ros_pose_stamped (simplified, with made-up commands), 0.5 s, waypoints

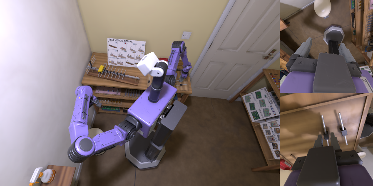R 45 -657 40, 0 0 -100, -55 84 0, 29. L 380 250 323, 0 0 -100, 0 -100 0, 94. Base. Camera -123 451 1233, 29 -47 -83, -80 -59 6
right_pose: {position: {x: 0.0449, y: -0.6572, z: 0.0403}, orientation: {x: 0.285, y: -0.959, z: -0.002, w: 0.000}}
right_gripper: {position: 0.0288}
left_pose: {position: {x: 0.3796, y: 0.2502, z: 0.3227}, orientation: {x: 1.000, y: 0.000, z: -0.001, w: 0.001}}
left_gripper: {position: 0.0940}
base: {forward: 0.0000, left: 0.0000, turn_left: 0.000}

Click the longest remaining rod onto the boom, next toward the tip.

right_pose: {position: {x: 0.0445, y: -0.6573, z: 0.0312}, orientation: {x: 0.281, y: -0.960, z: -0.001, w: 0.000}}
left_pose: {position: {x: 0.3797, y: 0.2505, z: 0.3226}, orientation: {x: 1.000, y: 0.000, z: -0.001, w: 0.001}}
